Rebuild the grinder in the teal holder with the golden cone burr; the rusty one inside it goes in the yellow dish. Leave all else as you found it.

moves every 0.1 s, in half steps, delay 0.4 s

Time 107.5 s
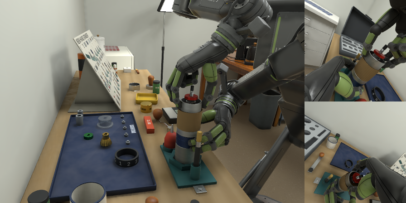C521 R526548370500600500404500471042t515519624i524575625m506576625r490541558l479540553e529491448 L526570370411538473471500596047t515484624i524423625m507422625r490458556l478458551e583510353

R504498502500406500500r500501499l500501499e487510548
R502498500500412500500
R502498500500416500500
R502498502500418500500
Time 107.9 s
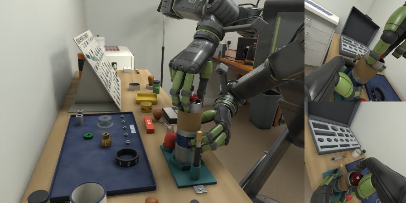C521 R526547370500600501445500417042t515519624i524575625m506576625r490542557l478541552e522493465 L526570370411538473471500596047t515484624i524423625m507422625r490458556l478458551e583510353

R504500502500416500500e500536482
R504500502502416500500
R504498502502412500500
R502500502502402500500
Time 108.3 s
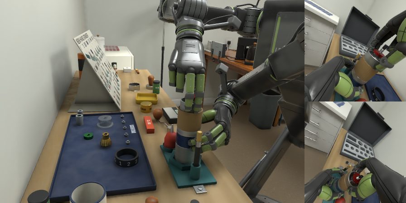C521 R526547370500600500504500400042t515519624i524575625m506576625r490542556l478542551e520499469 L526570370411538473471500596047t515484624i524423625m507422625r490458556l478458551e583510353

R502500502500396500500e531514405
R504500502500402500500
R502500502500412502500
R504500504500432502500 Lt501469493
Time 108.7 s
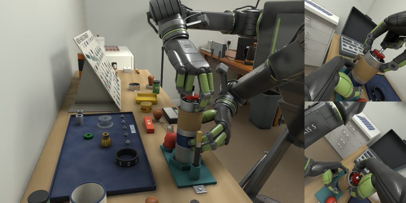C521 R526547370500600500564500424042t516519624i524575625m506576625r490542556l478542551e523506459 L526570370412538473471500596047t515484624i524423625m507422625r490458556l478458551e583510353

R504498504502464502500
hold
hold
hold
